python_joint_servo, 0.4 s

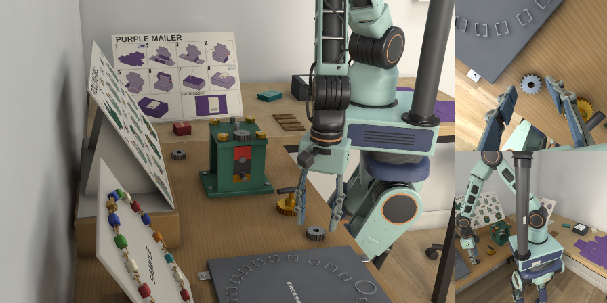R joints -52 35 25 122 -29 29 20, 148 387 49, 0 0 -100, 98 -20 0, 57. Torso joints 389. Base. Camera 193 1386 633, 14 -90 -41, -99 -16 3
arm.servo_j([-0.906, 0.612, 0.430, 2.124, -0.512, 0.508, 0.356])
arm.gripper.move(0.057)
torso.move(0.389)
base.move(0.000, 0.000, 0.000)

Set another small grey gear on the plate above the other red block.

arm.servo_j([-0.952, 0.664, 0.377, 2.123, -0.552, 0.451, 0.397])
